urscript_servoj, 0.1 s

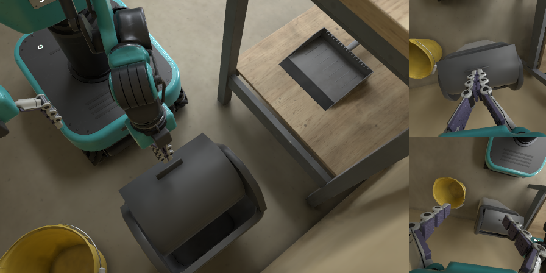R joints 9 34 157 0 90 -9, 453 -246 721, 0 0 -100, 0 100 0, 116. L joints -24 68 160 -4 81 24, 569 -42 562, 16 0 -99, 1 100 0, 0. Torso joints 41. Camera 811 -124 1280, -29 23 -93, 61 79 1
servoj([0.1583, 0.5986, 2.7444, 0.0010, 1.5676, -0.1585]) # right
rq_move(0) # right
servoj([-0.4190, 1.1799, 2.7839, -0.0700, 1.4175, 0.4114]) # left
rq_move(255) # left
set_torso([0.041])

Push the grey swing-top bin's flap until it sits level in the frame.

servoj([-0.4238, 1.2042, 2.7920, -0.0714, 1.4090, 0.4160]) # left
rq_move(254) # left
